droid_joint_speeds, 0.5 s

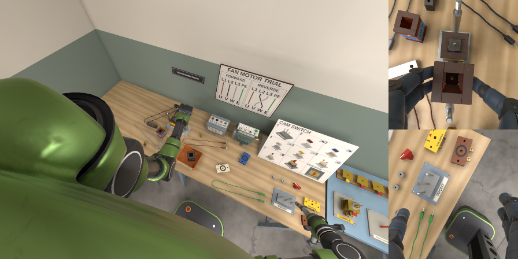R joints 52 -21 123 45 -87 91, 339 -401 196, 22 -14 -97, -80 -59 -10, 126, tips 0 -75 146, 12 74 147, -12 74 147. L joints 15 12 78 -12 -48 164, 589 427 131, -3 37 -93, 100 5 -2, 44, tips 0 30 144, 12 -31 146, -12 -31 146. Torso joints 841. Camera 94 35 983, 46 26 -85, 50 -87 0

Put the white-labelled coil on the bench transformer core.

[0.00, 0.00, 0.00, 0.00, 0.00, 0.00, 0.00, 0.000, 0.000, 0.000, 0.000, 0.000, 0.000, 0.000, 0.000, 0.000, 0.00, 0.05, -0.33, -0.06, 0.27, 0.09, 0.77, 0.000, 0.000, 0.000, 0.000, 0.000, 0.000, 0.000, 0.000, 0.000, 0.000]
